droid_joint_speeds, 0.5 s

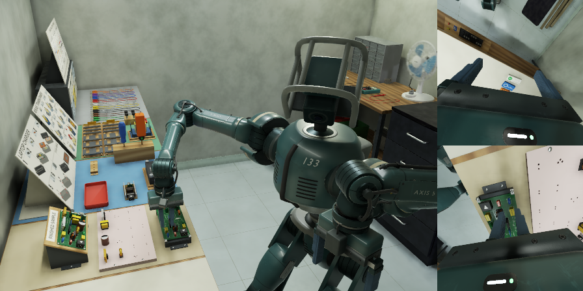R joints 105 63 -117 115 -89 75 -23, 403 -289 61, 0 1 -100, 96 -29 0, 21. L joints -4 121 25 108 125 -97 28, 350 366 317, 0 0 -100, 0 100 0, 110. Torso joints 354. Base. Camera 869 710 865, -51 -75 -43, -83 56 0

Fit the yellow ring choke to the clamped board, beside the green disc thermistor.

[-0.18, -0.51, 0.14, -0.92, 0.24, 0.00, -0.43, 0.84, 0.00, 0.00, 0.00, 0.00, 0.00, 0.00, 0.00, 0.00, 0.001, 0.000, 0.000, 0.000]
